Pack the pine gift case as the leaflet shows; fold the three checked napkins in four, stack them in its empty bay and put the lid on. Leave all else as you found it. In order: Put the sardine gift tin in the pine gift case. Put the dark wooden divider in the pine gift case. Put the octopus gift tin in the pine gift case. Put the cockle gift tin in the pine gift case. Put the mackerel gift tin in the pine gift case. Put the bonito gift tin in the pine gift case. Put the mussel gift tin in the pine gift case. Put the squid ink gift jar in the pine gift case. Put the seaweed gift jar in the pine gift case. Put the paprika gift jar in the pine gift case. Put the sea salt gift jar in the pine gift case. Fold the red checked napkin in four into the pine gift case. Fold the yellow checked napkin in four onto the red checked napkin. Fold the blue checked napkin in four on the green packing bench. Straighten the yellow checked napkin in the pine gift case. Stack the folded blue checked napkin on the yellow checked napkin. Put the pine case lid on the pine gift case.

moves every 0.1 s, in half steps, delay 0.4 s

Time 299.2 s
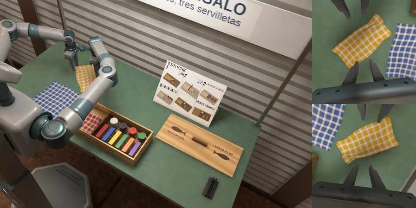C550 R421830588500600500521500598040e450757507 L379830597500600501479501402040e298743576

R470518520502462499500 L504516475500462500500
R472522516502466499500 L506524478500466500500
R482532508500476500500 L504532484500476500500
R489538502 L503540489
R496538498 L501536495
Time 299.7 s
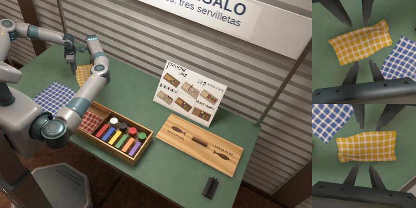C550 R415833594500600499490501599040e438760512 L378832590500600501510501401040e297742576

R500530496 L501530497e510514501
Re491510501 Le505510501
hold
hold
hold
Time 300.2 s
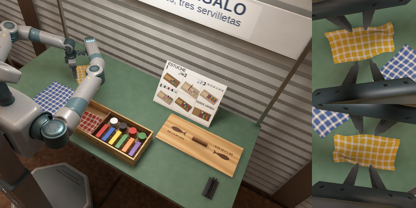C550 R411839597500600499474501596040e431764514 L379839588500600500526501404040e299746577

hold
hold
L501498497
hold
L502498499
hold
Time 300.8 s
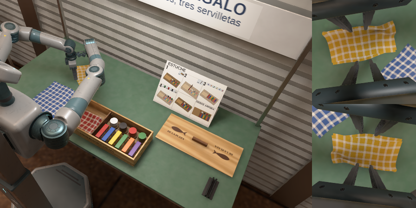C550 R411842597500600500474500596040e432765514 L379842588500600500526500403040e299747577

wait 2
L501498497
hold
R501500497 L501500497
R500506496 L502506496
R498512497 L502512496
R497518495 L502518496500498500500
R498522497502498499500 L502522496
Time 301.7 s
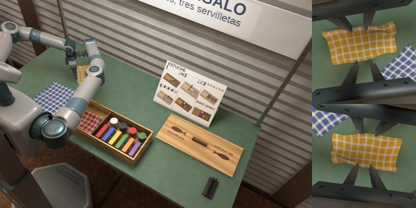C550 R411842597500600500474500597040e431765514 L379842588500600500526500403040e299747577

R498520497 L502520496
R498516497 L502516496
R500512496 L501512497
R500510496 L501510497
hold
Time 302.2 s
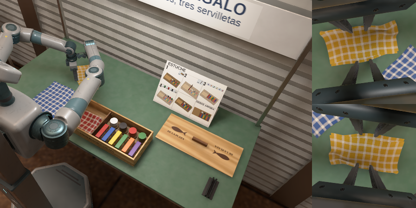C550 R410845597500600500473500596040e431767514 L380845588500600500527500404040e300749577

hold
hold
hold
hold
R500502496501500502494 L501502497500500500494
